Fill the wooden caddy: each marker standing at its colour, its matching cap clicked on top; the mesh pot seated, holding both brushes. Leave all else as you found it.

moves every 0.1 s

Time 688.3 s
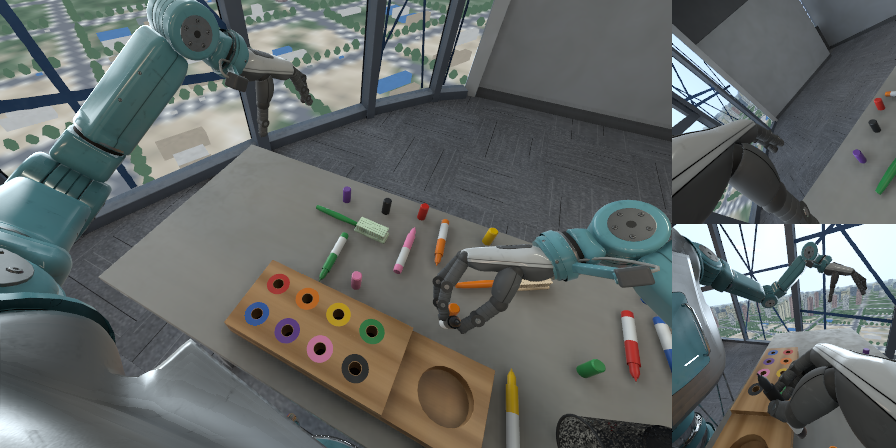C551 R536598286449562440422496563012t515532624i521559625m504559625e602571233 L474578380510599510433514427096t515512623i521394624m504394625e408569315 E532551

R450498487485503511500
R450498486485503511500
R451497486486503510500t502509497i500493498e485517501
R455499488487503509500t501508498i500494499e486516501
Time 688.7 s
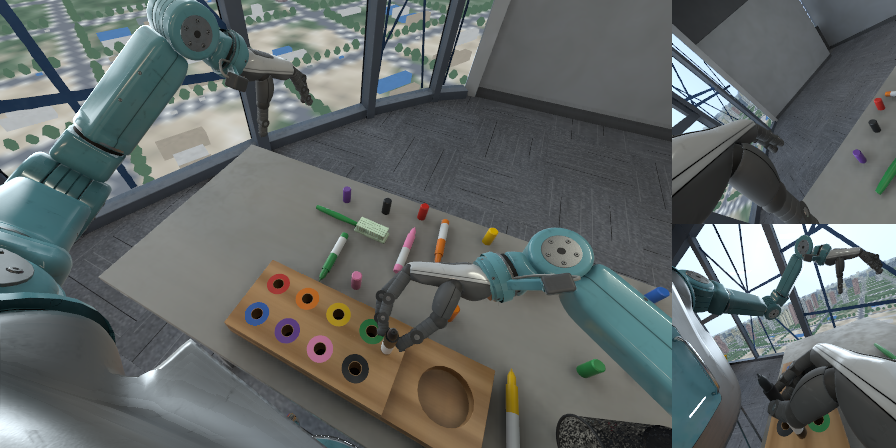C551 R514596280439540432425499566012t515532624i521559626m504559625e595579234 L474578380510599510433514427096t515512623i521394624m504394625e408569315 E532551

R467504491490502507500
R481510494494501504500m500499500
R492507498497501502500i500494498
R497503500
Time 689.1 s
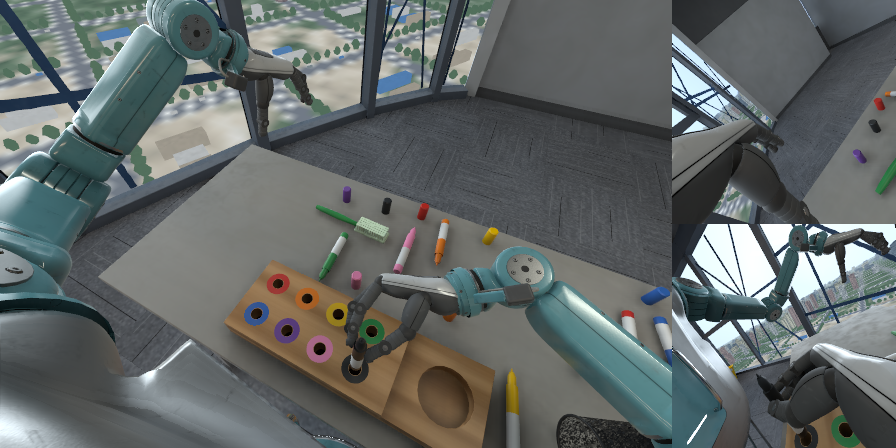C551 R507598278435530430426500568012t515532624i521559626m504559625e591583234 L474578380510599510433514427096t515512623i521394624m504394625e408569315 E532551

R500501500
hold
hold
hold
R500503501499500499500
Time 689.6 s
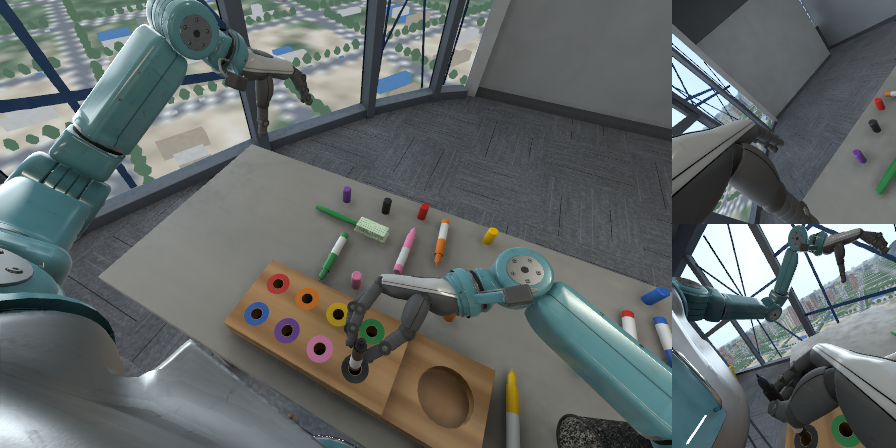C551 R507599278435530430427500568012t515532624i521559626m504559625e591584233 L474578380510599510433514427096t515512623i521394624m504394625e408569315 E532551

R500506501497500498500
R500507501497500498500
R500506500
R500507500
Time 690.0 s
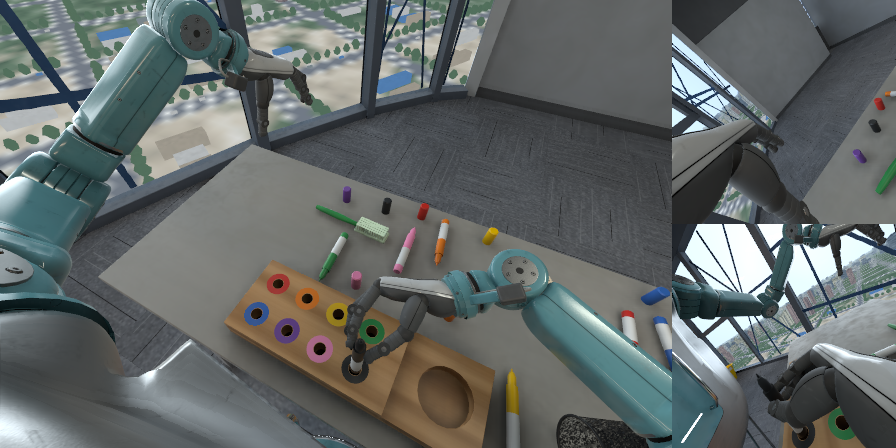C551 R507601278436529429427504568012t515532624i521559626m504559625e590584234 L474578380510599510433514427096t515512623i521394624m504394625e408569315 E532551

R500508500
R500506500
hold
hold
hold
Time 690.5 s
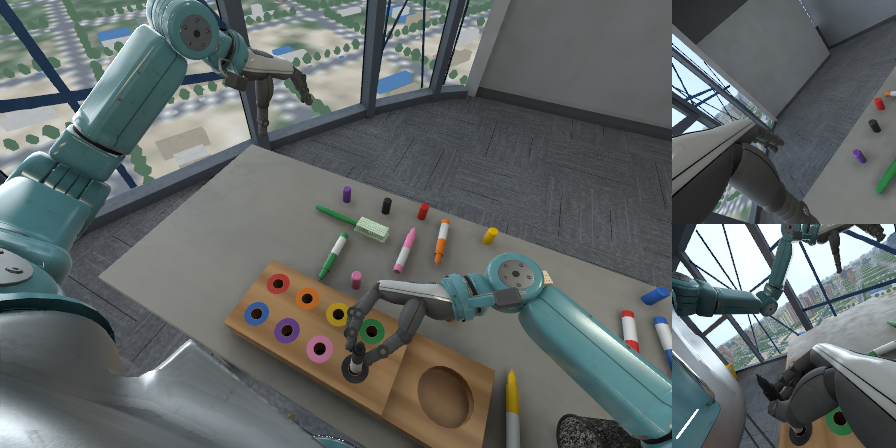C551 R507603278436529429427504568012t515532624i521559626m504559625e589585234 L474578380510599510433514427096t515512623i521394624m504394625e408569315 E532551

R500507500t502508498
R500514500
R500516500
R500513500t502506498i499495498
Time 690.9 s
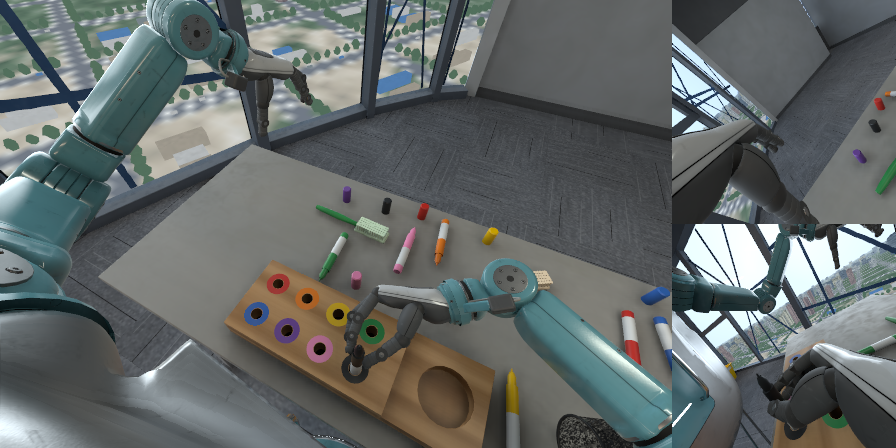C551 R507608278436529429427504568012t515532624i521559626m504559625e588586233 L474578380510599510433514427096t515512623i521394624m504394625e408569315 E532551

R499508500t500502500i500498500m500499500
Rt500499500i500501500m500501500
R500501500t500499500i500501500m500502500
Rt500498500i500502500m500503500
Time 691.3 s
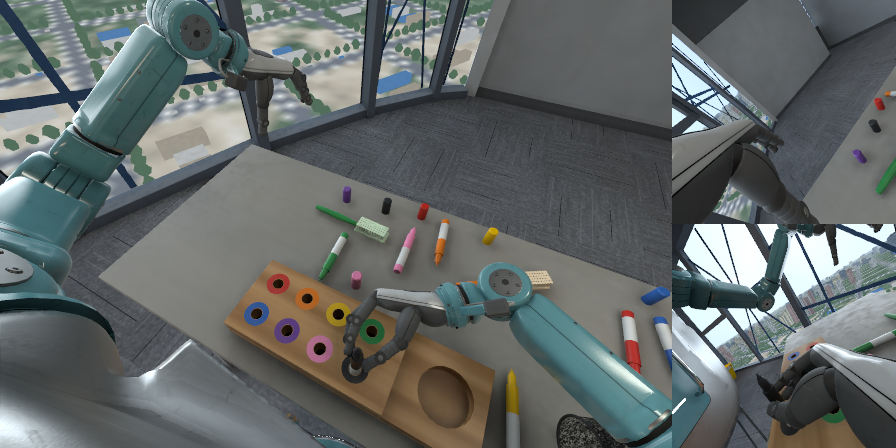C551 R507610278436529429427504568015t515531624i521561626m504560625e587587233 L474578380510599510433514427096t515512623i521394624m504394625e408569315 E532551

Rt500498500i500502500m500503500
Rt500495500i500507500m500506500
Rt500494500i500509499m500508500
Ri500507499
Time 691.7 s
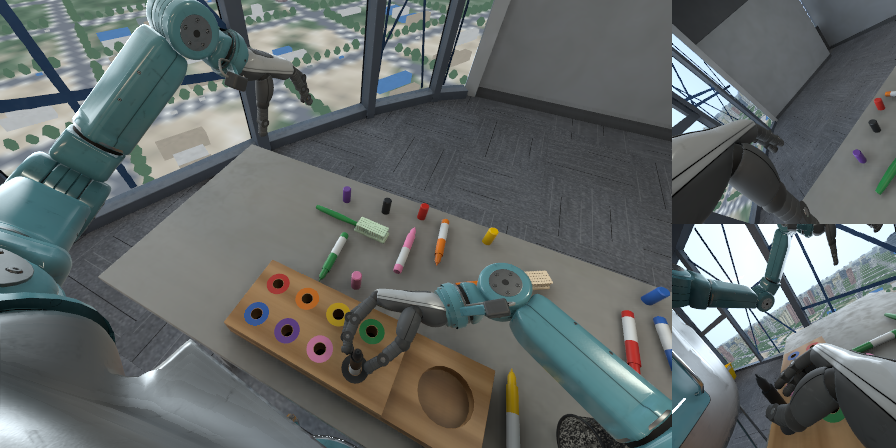C551 R507610278436529429427504568026t515526624i521567626m504567625e587587233 L474578380510599510433514427096t515512623i521394624m504394625e408569315 E532551

hold
Ri500501500
R501498501t500498500i500501500m500501500
R507491504502499499500
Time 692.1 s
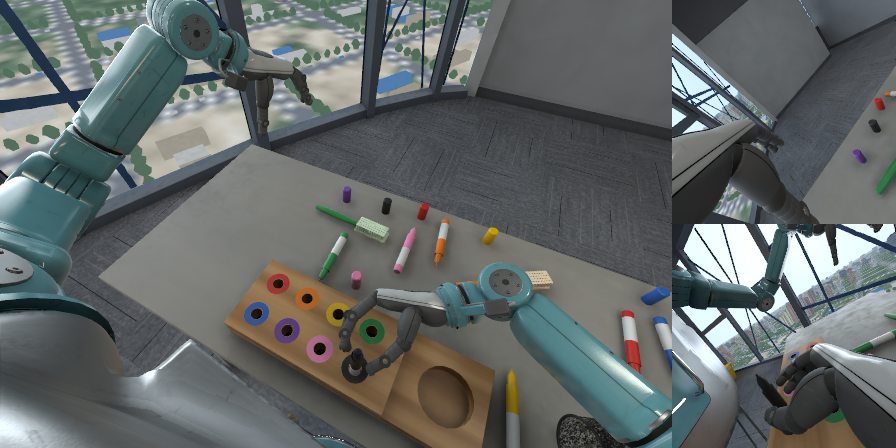C551 R507610278436529429427504568032t515524624i521570625m504570625e587587233 L474578380510599510433514427096t515512623i521394624m504394625e408569315 E532551

R516485507504499498500
R531488506508498495500e518483501
R544495503512496493500e523481496
R551499501515496492500e524482492
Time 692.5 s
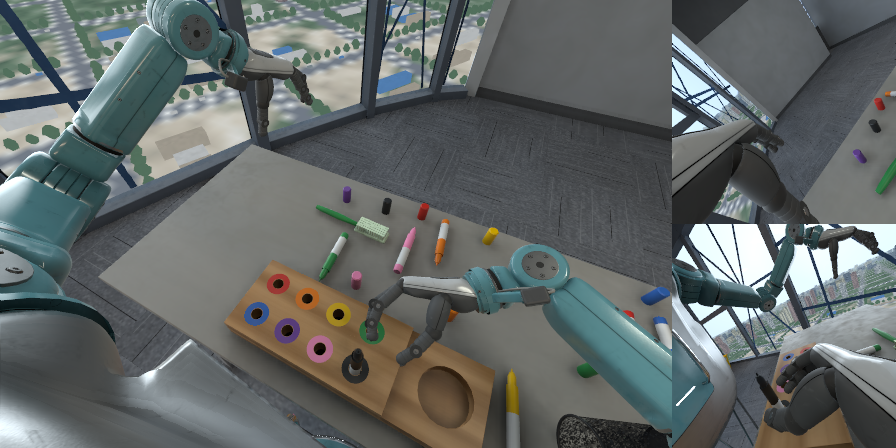C551 R519606281441542431425501566034t515522624i521571625m504571625e593581233 L474578380510599510433514427096t515512623i521394624m504394625e408569315 E532551

R552501499516495492500e523484489
R553502499516495491500e521484488
R553503499516495491500e520485487
R552503498516495491500e518485486
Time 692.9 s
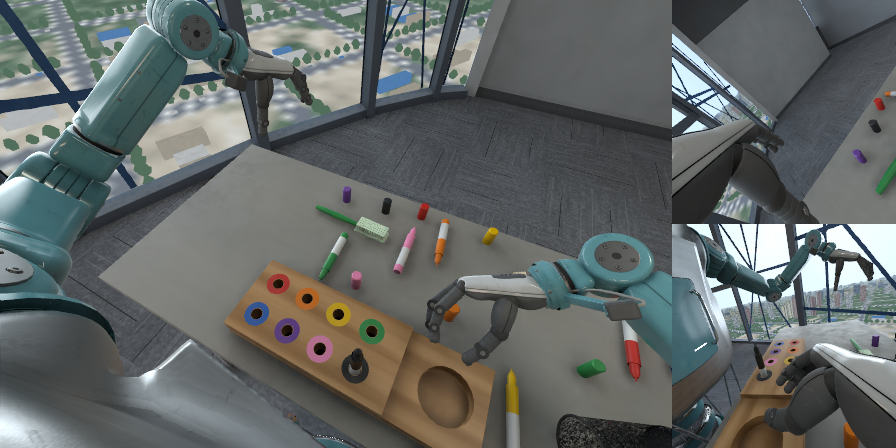C551 R542608281452564440420496560034t515522624i521571625m504571625e603574228 L474578380510599510433514427096t515512623i521394624m504394625e408569315 E532551

R552503498516495491500
R552503498516495491500
R552503498516495491500
R552503498516495491500
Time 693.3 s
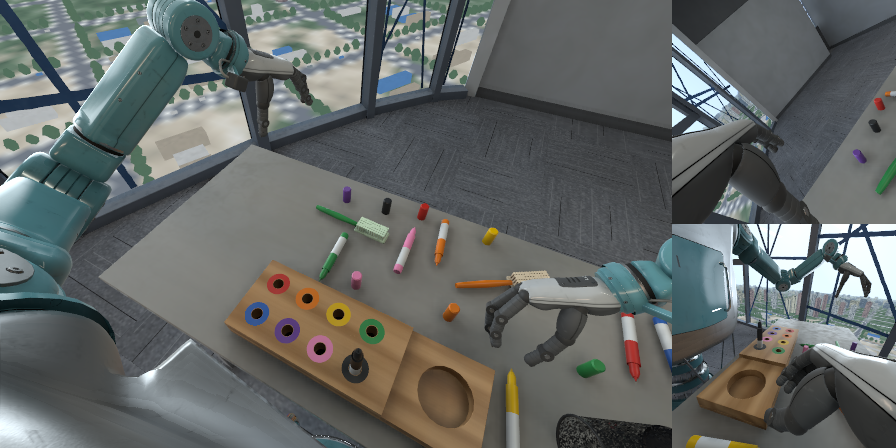C551 R565610280465582455416493553034t515522624i521571625m504571625e609569221 L474578380510599510433514427096t515512623i521394624m504394625e408569315 E532551

R552503498516496491500
R552504498516496491500
R552504498516495490500e511488485
R552504498516495490500
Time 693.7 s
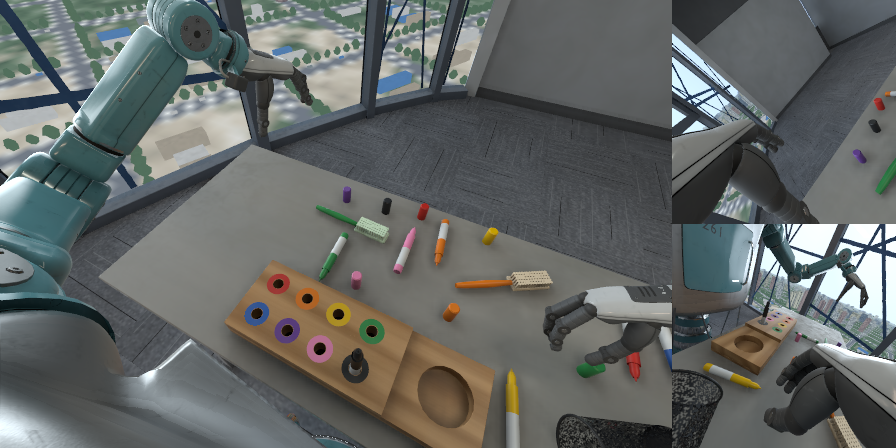C551 R588612280479594474411493546034t515522624i521571625m504571625e614565214 L474578380510599510433514427096t515512623i521394624m504394625e408569315 E532551

R552503498516495491500
R552504497516495491500
R552505497516496491500
R552505497516496491500
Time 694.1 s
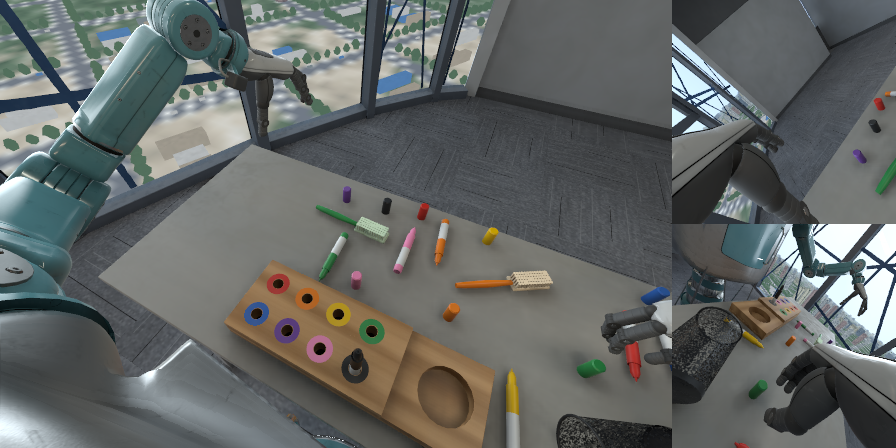C551 R610614280493600497408494538034t515522624i521571625m504571625e616562209 L474578380510599510433514427096t515512623i521394624m504394625e408569315 E532551

R552505497516495491500
R550505498515495491500
R546506498514496491500
R533509499511497493500
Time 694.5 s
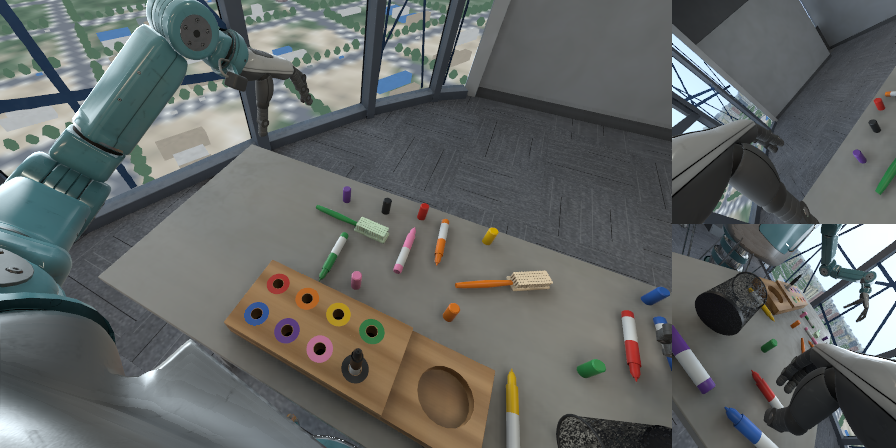C551 R632616279504598519405498532034t515522624i521571625m504571625e617562208 L474578380510599510433514427096t515512623i521394624m504394625e408569315 E532551

R520512499506498496500
R509509500
R503503500501500499500
R500500500
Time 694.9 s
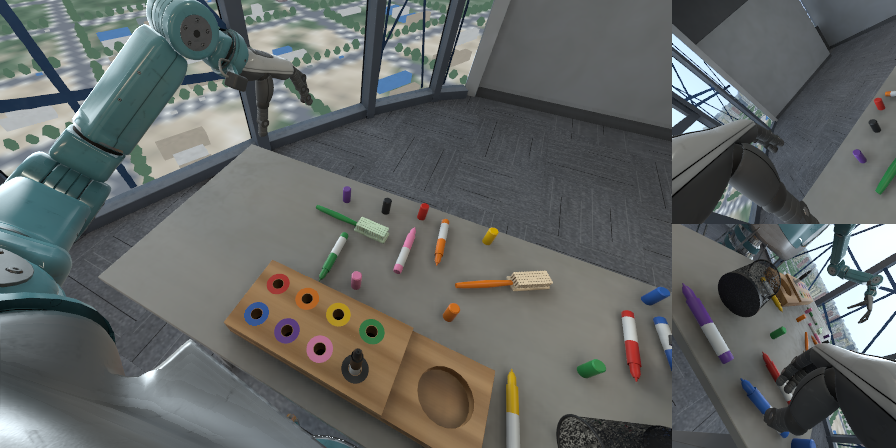C551 R638619279507597525405500530034t515522624i521571625m504571625e616562209 L474578380510599510433514427096t515512623i521394624m504394625e408569315 E532551

hold
R499501500
R499508501
R500515501e498502506
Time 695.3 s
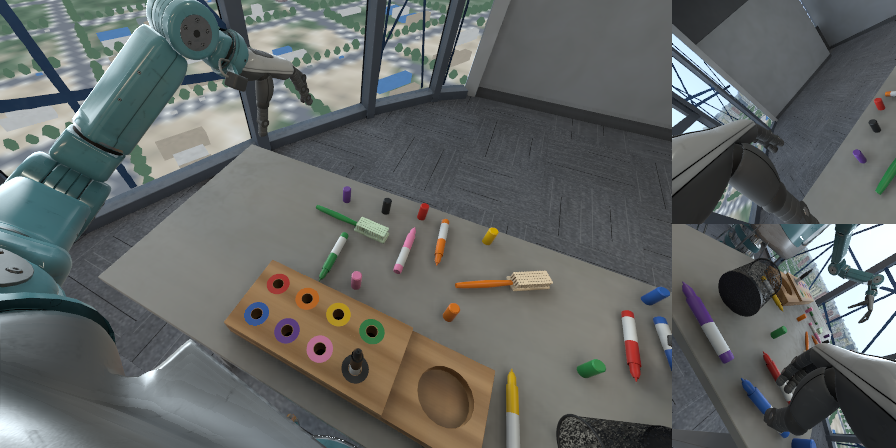C551 R638620279508597525405500530034t515522624i521571625m504571625e616563209 L474578380510599510433514427096t515512623i521394624m504394625e408569315 E532551

R500519501
R500519500t501503500i500498500m500497500
R499515500t501509500i500492500m500491500
R500509500t500512500i500489500m500488500
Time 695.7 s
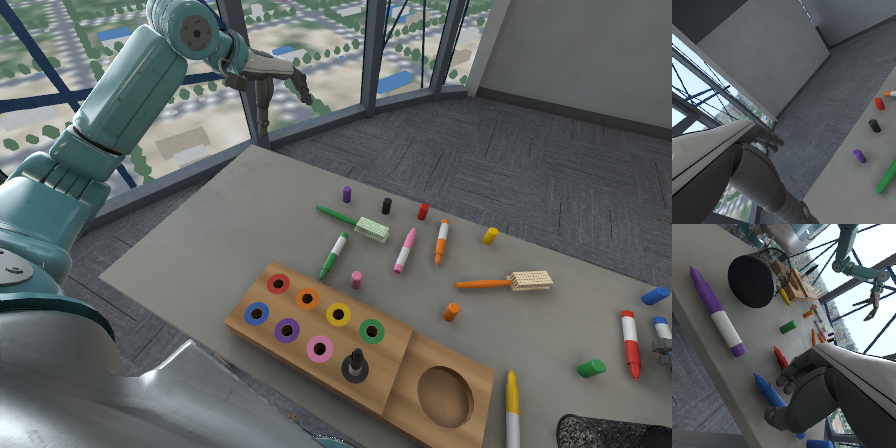C551 R637628280508597525405500530027t515526624i521568625m504567626e615565212 L474578380510599510433514427096t515512623i521394624m504394625e408569315 E532551

R500504500t500501500i500499500m500499500
R500502500t500505499i500497499m500498499
Rt501510497i499494498m501496498
Rt501513497i499492498
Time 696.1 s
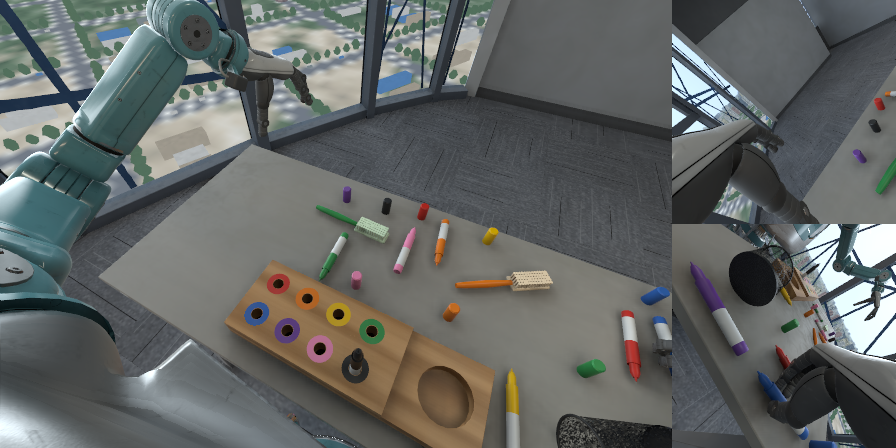C551 R637629280508597525405500530013t515533624i521562625m504561625e614565212 L474578380510599510433514427096t515512623i521394624m504394625e408569315 E532551

hold
Rt501509497
R500499500
R496490500499500501500
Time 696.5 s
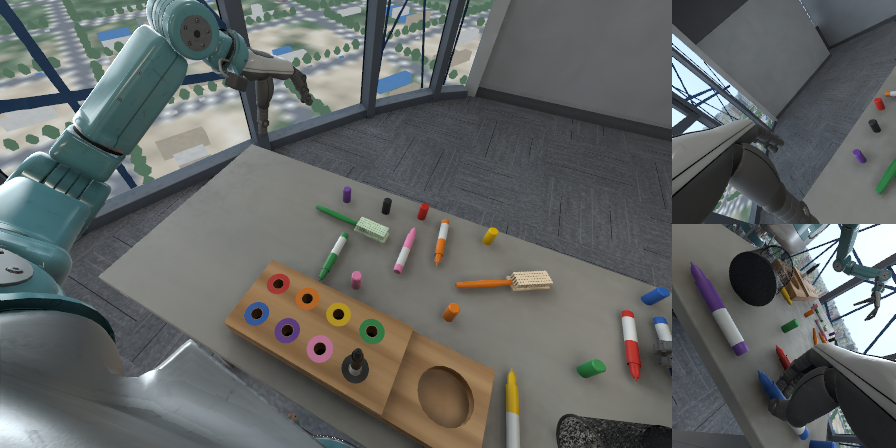C551 R637629280508597525405500530012t515534623i521562625m505561625e615565212 L474578380510599510433514427096t515512623i521394624m504394625e408569315 E532551

R490479501499501502500t500506498i500495499
R474477504498503505500t500505499i500496499m500498499
R458482505497505508500
R448487506496507509500e503502480
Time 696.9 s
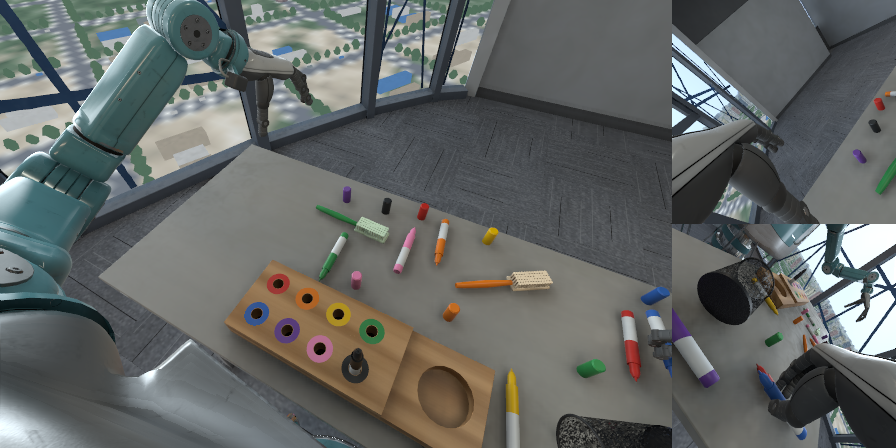C551 R627621281502598521406495534013t515534624i521562625m505561625e616565205 L474578380510599510433514427096t515512623i521394624m504394625e408569315 E532551

R446488506496507510500t501507498i500495499m500498500e502501484
R445489507496506510500t501508498i500494499m500497500
R446489507496506510500t501509497i500493498m500497499
R446489507496507510500
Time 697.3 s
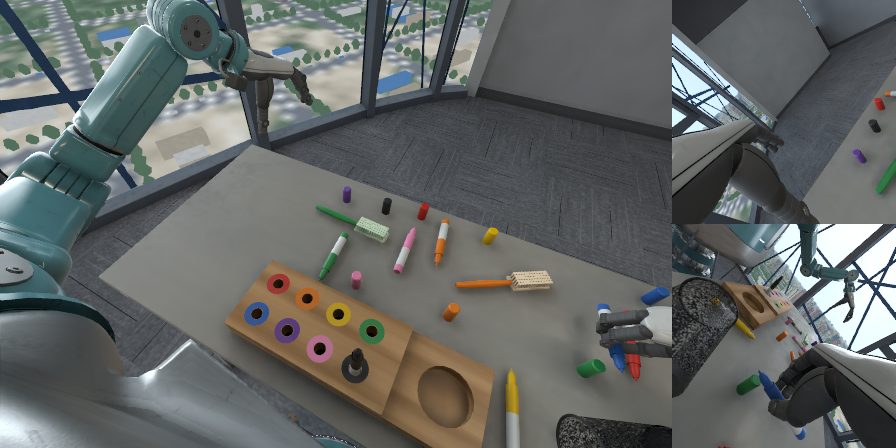C551 R603616284491598516411485544012t515534624i521561625m504560625e617566200 L474578380510599510433514427096t515512623i521394624m504394625e408569315 E532551

R446488506496507510500t501510497m500496498
R446489506496506510500m500496499
R446489507495506511500e498504506
R446489508493506511500e497504511
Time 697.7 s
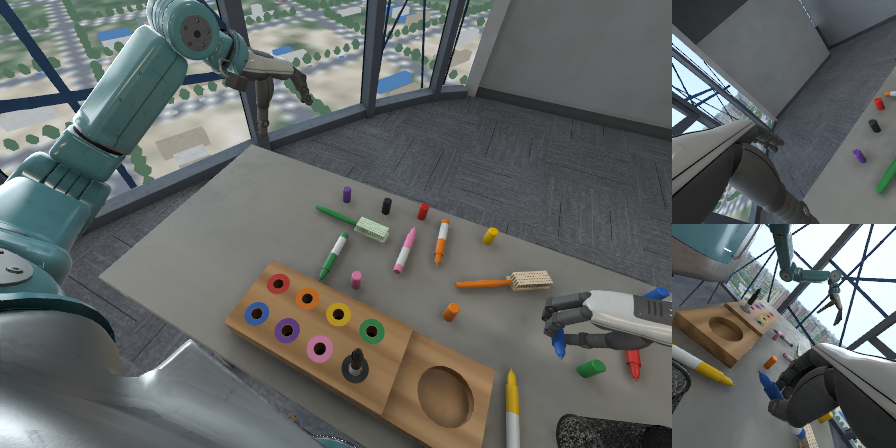C551 R580611286478597510419476553012t515534624i521561625m504560625e616568200 L474578380510599510433514427096t515512623i521394624m504394625e408569315 E532551

R447488508492505512500e495506515
R447489507491504512500e493507518
R447490507490504512500e492508520
R447489507491505512500e491509521
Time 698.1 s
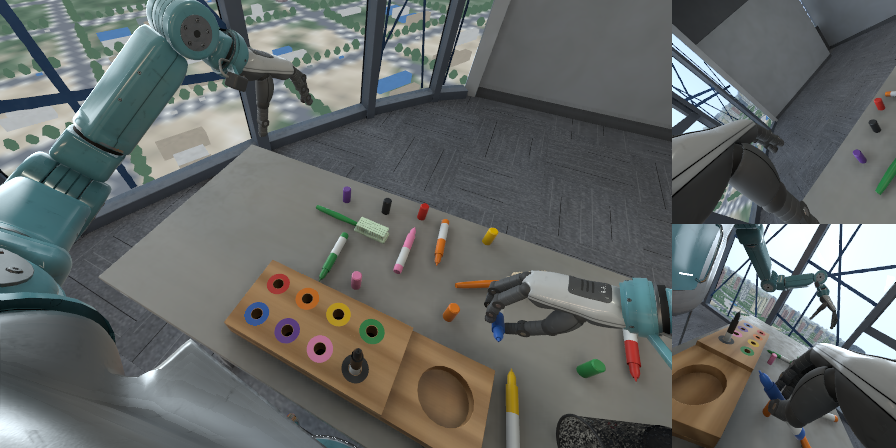C551 R556606289463593500427471562012t515534624i521561625m504560625e613571208 L474578380510599510433514427096t515512623i521394624m504394625e408569315 E532551

R446489507491505512500e489509521
R447489507491504512500e487509522
R447490507490504512500e485510524
R446491507490504512500e484510524
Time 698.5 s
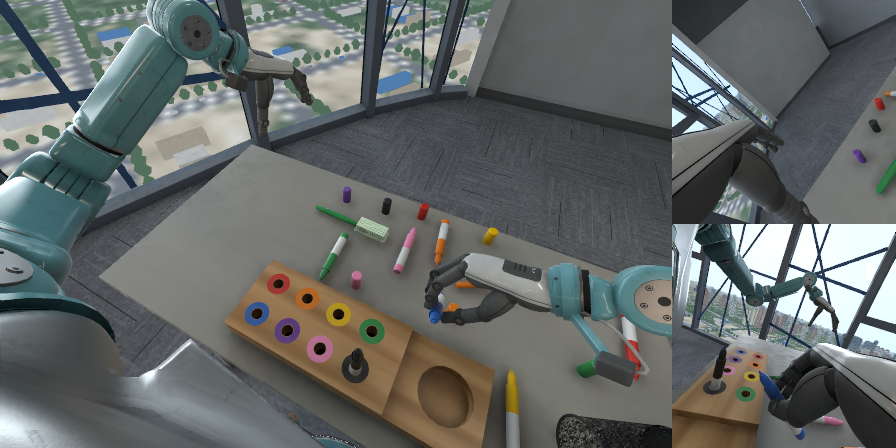C551 R533601292447584490437469571012t515534624i521561625m504560625e608575218 L474578380510599510433514427096t515512623i521394624m504394625e408569315 E532551

R446490507490504512500t501509498m500497499
R447489507488504511500t501510497i500493498
R447490507486503510500t501509498i500494498
R446490508485502510500t501508498
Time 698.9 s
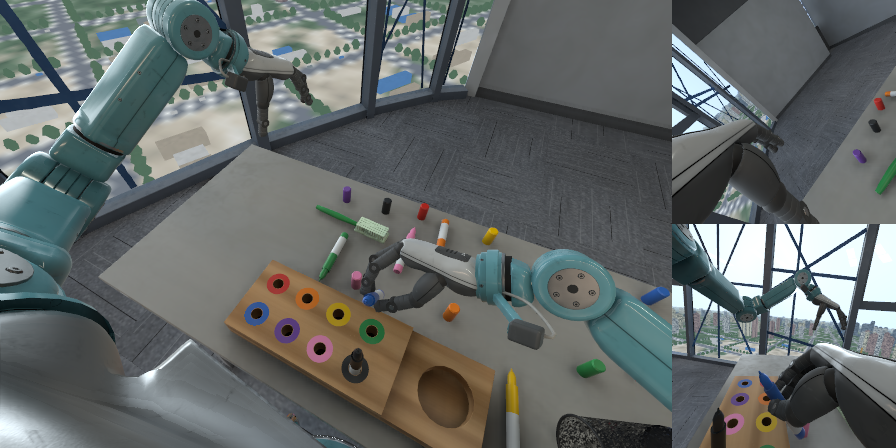C551 R509596294434572479445473579012t515534624i522561625m504560625e599578230 L474578380510599510433514427096t515512623i521394624m504394625e408569315 E532551

R446491508485502510500i499495499m500498499
R446490507485502510500t502509498m500497499
R446491507484502509500t502510497i499493498e466503527
R446491507484502509500t501510497e464502525
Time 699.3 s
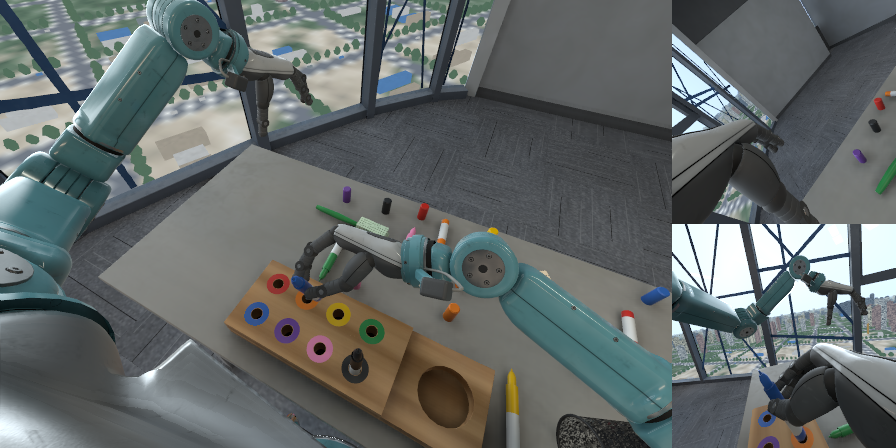C551 R486592297424555466450484585012t516534624i521561626m504560625e585580242 L474578380510599510433514427096t515512623i521394624m504394625e408569315 E532551

R448493507485502510500t501511496i500491497m500496498e462504520
R458504506485502510500e466509511
R471518504486501509500t501511497e474510504
R486525502490501506500e485509499
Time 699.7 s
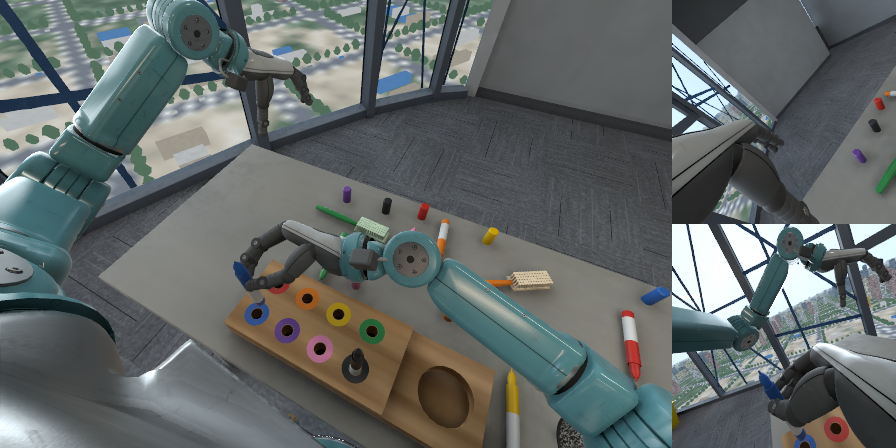C551 R467593299417535457453497588011t516534624i521561625m504559625e570583248 L474578380510599510433514427096t515512623i521394624m504394625e408569315 E532551

R496524500495501503500t501508498i500494498m500498499e493507497
R500515500e498504497
Re500501499
hold
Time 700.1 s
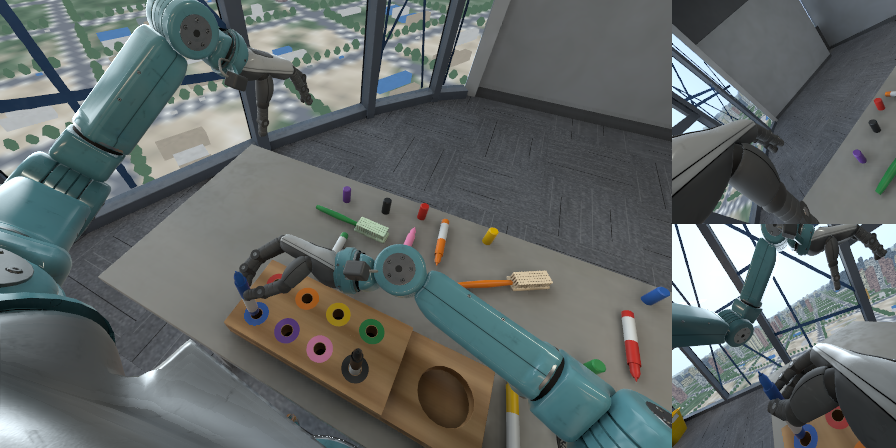C551 R466599299416530456454500589012t516534624i522561625m504560625e568585247 L474578380510599510433514427096t515512623i521394624m504394625e408569315 E532551

R501500500
hold
R500502500500500499500
R500504500501500498500e503495503
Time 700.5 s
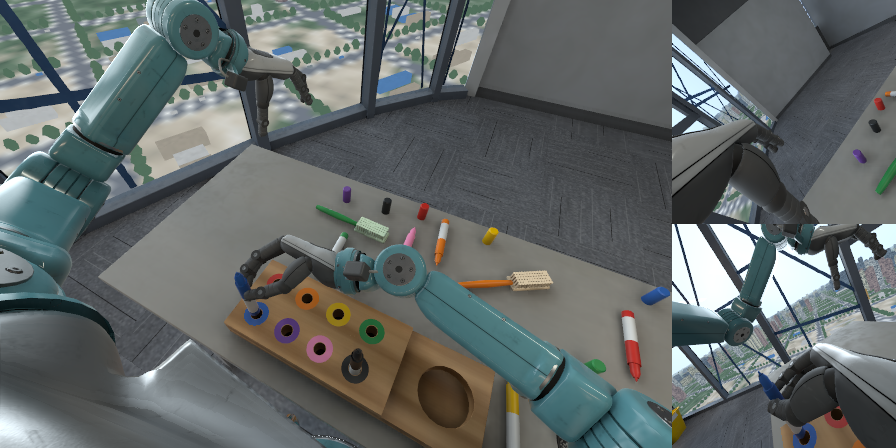C551 R466600299416531456454500589012t516534624i522561625m504560625e568585247 L474578380510599510433514427096t515512623i521394624m504394625e408569315 E532551

R500505500e503494503
R501505500e502497501
R501507500e499501499
R500509500e498504498
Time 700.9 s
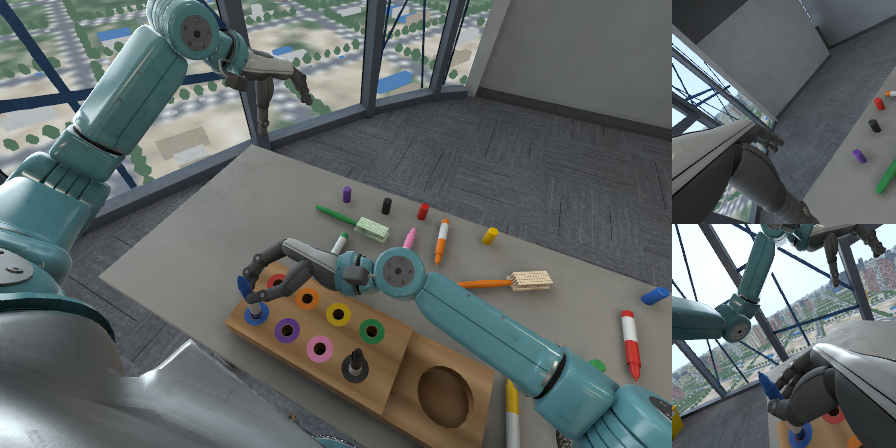C551 R466603299416533456454500589012t516534624i522561625m504560625e569584248 L474578380510599510433514427096t515512623i521394624m504394625e408569315 E532551

hold
hold
R500500500
hold
R500501500
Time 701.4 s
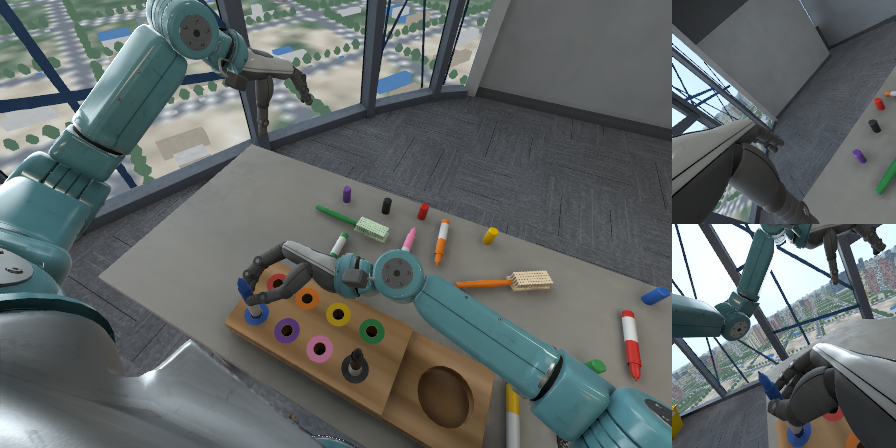C551 R466603299416533456454500589012t516534624i522561625m504560625e568585247 L474578380510599510433514427096t515512623i521394624m504394625e408569315 E532551

R500507500
R500514500
R500515500
R500512500t501506499i499496499m500498500
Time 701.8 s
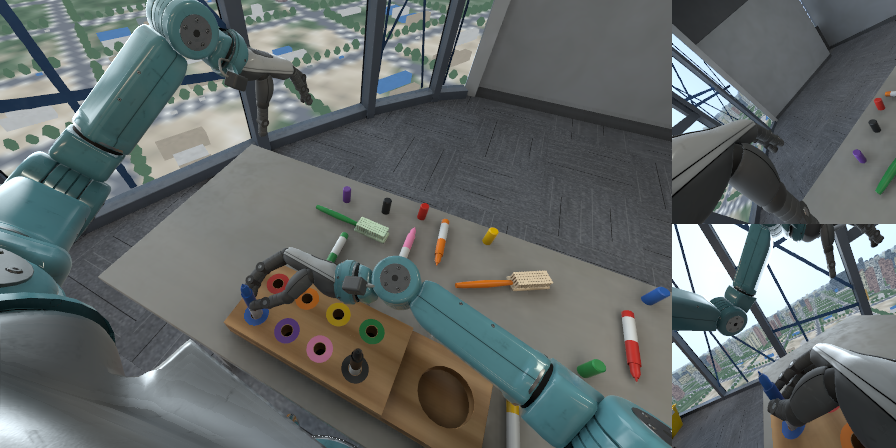C551 R466608299416532456454500589012t516533624i522561625m504560625e566587246 L474578380510599510433514427096t515512623i521394624m504394625e408569315 E532551

R500508500t500502500i500499500m500499500
Rt500499500i500501500m500501500
R500501500i500501500
Rt500498500i500502500m500502500
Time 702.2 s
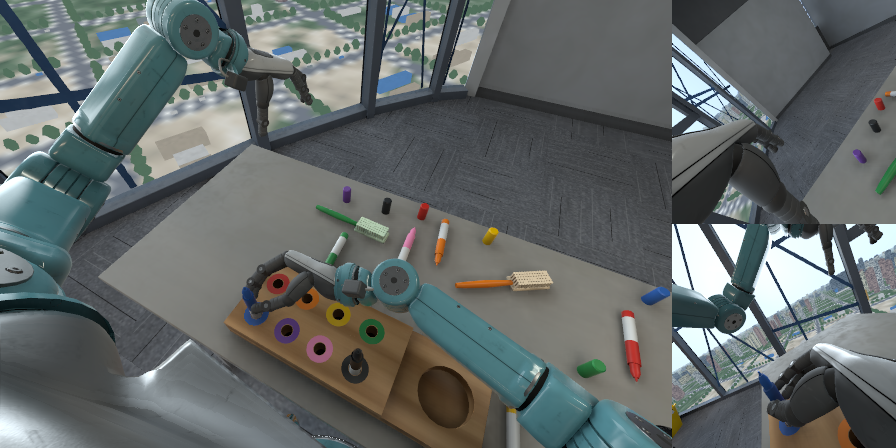C551 R466610299416532456454500589015t515532625i522562626m504561625e565588245 L474578380510599510433514427096t515512623i521394624m504394625e408569315 E532551

Rt500498500i500502500m500503500
Rt500495500i500505500m500506500
Rt500493500i500506500m500508500
hold
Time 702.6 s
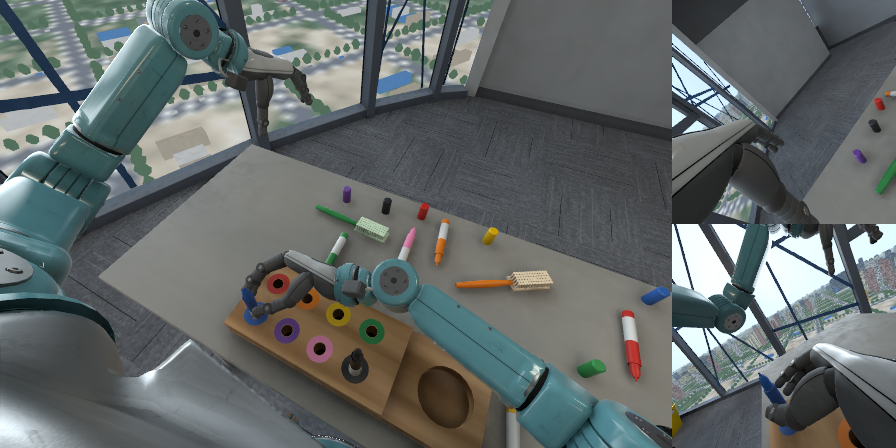C551 R466610299416532456454500589027t515526625i522568626m504568625e565588245 L474578380510599510433514427096t515512623i521394624m504394625e408569315 E532551

hold
Ri499501500
R501499501t500501500i499499500m500499500
R506490503
R513479506501500499500
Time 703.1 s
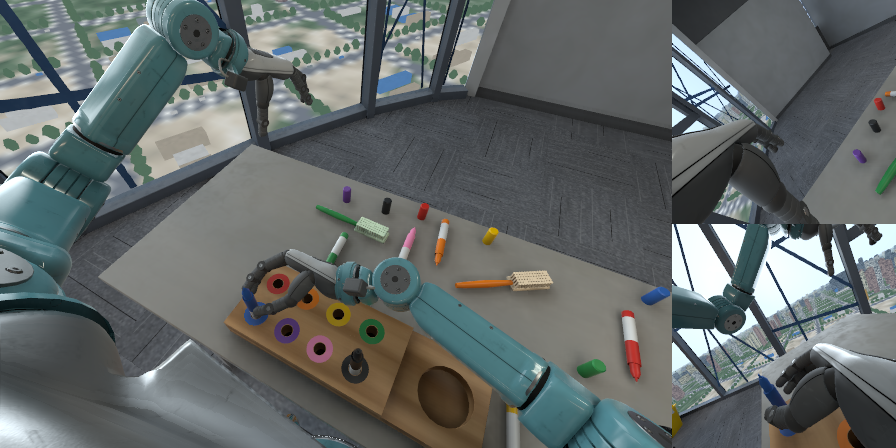C551 R467608300416532456454500589029t515525625i521568626m504569625e566587246 L474578380510599510433514427096t515512623i521394624m504394625e408569315 E532551

R524473507505498496500
R534473505508497494500e531476506
R544483500509496493500e536479498
R551495494509496492500
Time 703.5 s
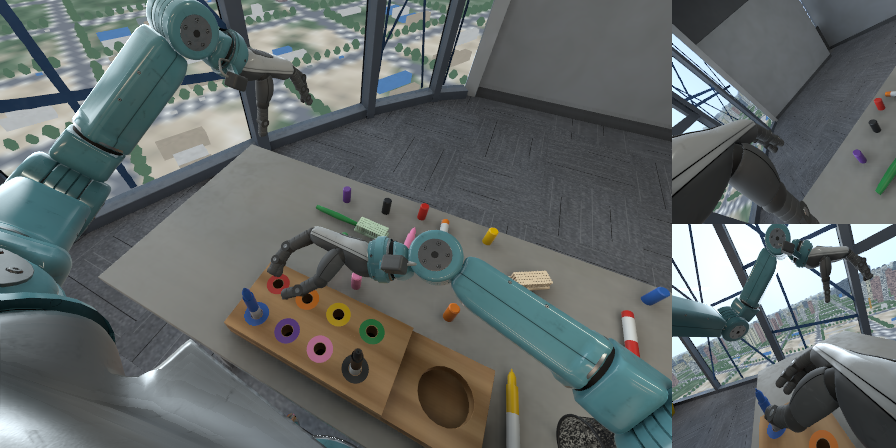C551 R481599301421543457451495587028t515525625i521568626m504569625e579579247 L474578380510599510433514427096t515512623i521394624m504394625e408569315 E532551

R554501492509496492500
R554502492509495492500
R553502492509495493500
R553502491509495493500e529490480
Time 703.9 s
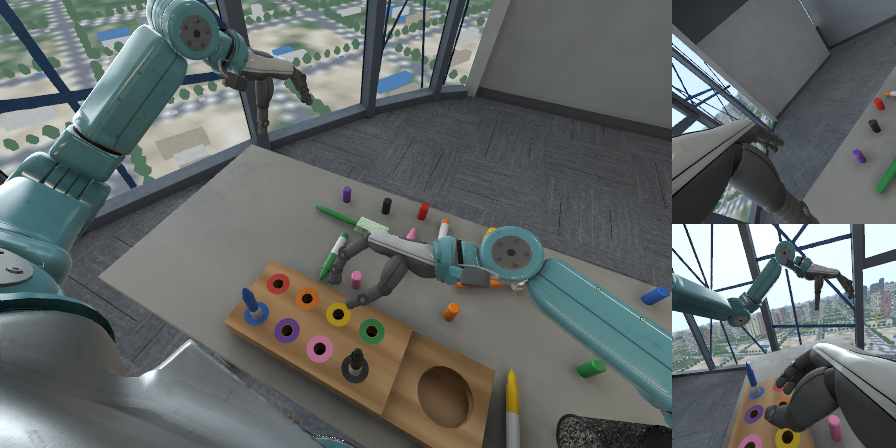C551 R504600298429558460445490583028t515525625i521568626m504569625e593576239 L474578380510599510433514427096t515512623i521394624m504394625e408569315 E532551

R554503491509496492500e527488479
R554502491509496492500e525489478
R553502489509496492500e522490477
R552502488509495492500e521491476
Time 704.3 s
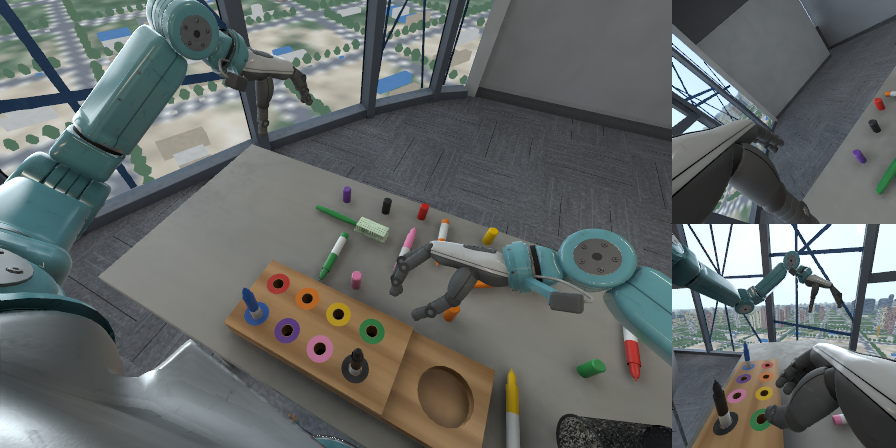C551 R528602294439571465439485578028t515525625i521568626m504569625e604571229 L474578380510599510433514427096t515512623i521394624m504394625e408569315 E532551

R552502486510495492500e520490475
R551502484509496492500
R551502481509496492500
R550503479509496492500
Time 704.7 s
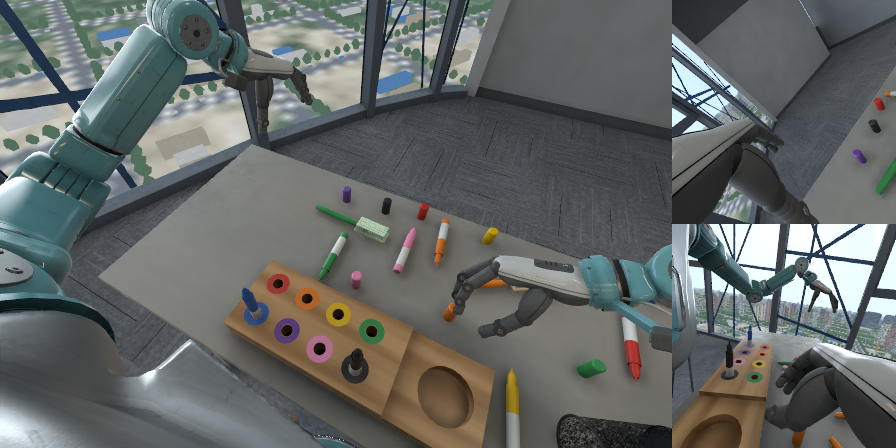C551 R550603287450582473432482571028t515525625i521568626m504569625e612567217 L474578380510599510433514427096t515512623i521394624m504394625e408569315 E532551

R549503477509495492500
R548503475509495492500e513487467
R547502473509496492500
R547502471509496492500
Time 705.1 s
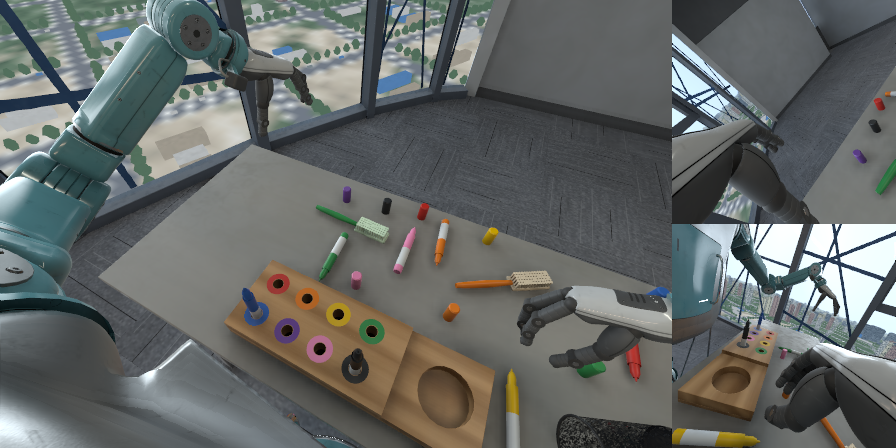C551 R571604277461590482426481564028t515525625i521568626m504569625e618563202 L474578380510599510433514427096t515512623i521394624m504394625e408569315 E532551

R546503471509496492500
R546503471509496492500
R546503470509496492500
R546502470509496492500
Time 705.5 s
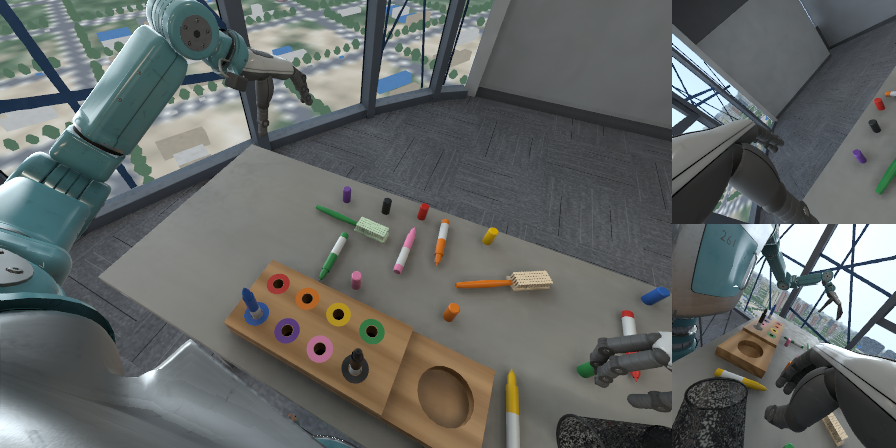C551 R591606265473596493420482557028t515525625i521568626m504569625e619558187 L474578380510599510433514427096t515512623i521394624m504394625e408569315 E532551

R546502470509496492500e501483472
R546503470509496492500
R546503470509496492500
R544505471509495492500
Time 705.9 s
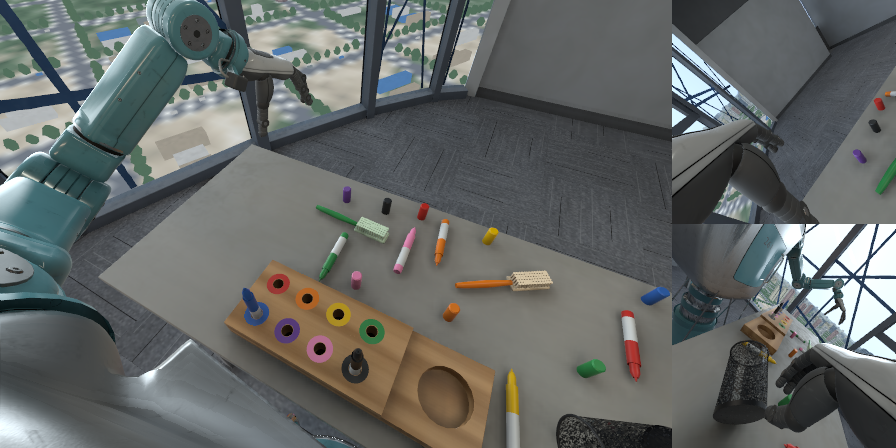C551 R612607252484599506415484550028t515525625i521568626m504569625e619552175 L474578380510599510433514427096t515512623i521394624m504394625e408569315 E532551

R536514476509496491500
R526524482509496492500
R514528490506497494500
R505524497503498497500
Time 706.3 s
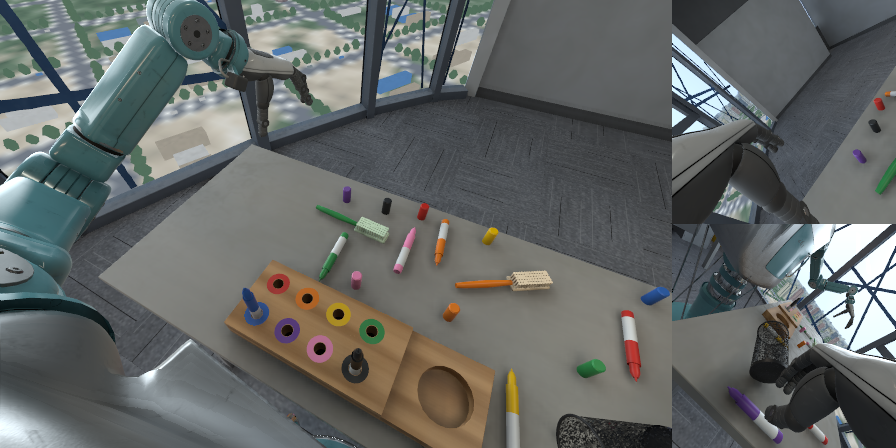C551 R624615245494598517411487544028t515525625i521568626m504569625e618551170 L474578380510599510433514427096t515512623i521394624m504394625e408569315 E532551

R500515500
R499505500500500499500
hold
hold
